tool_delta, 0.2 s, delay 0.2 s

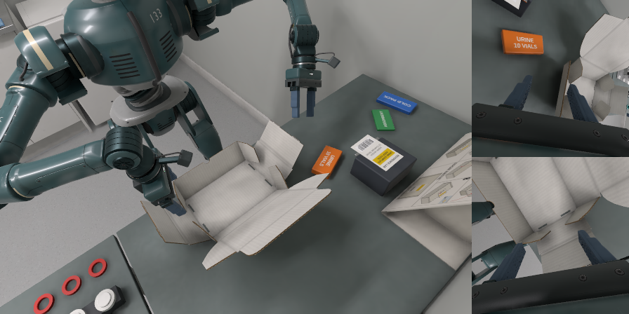R -209 545 350, 15 98 14, 33 9 -94, 90. L 132 550 600, -6 76 -65, -70 -50 -51, 60. Base. Camera 701, -9 77 63, 99 11 0

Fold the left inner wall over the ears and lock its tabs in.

R507499512496496463500 L500500501500500500500 B500500500
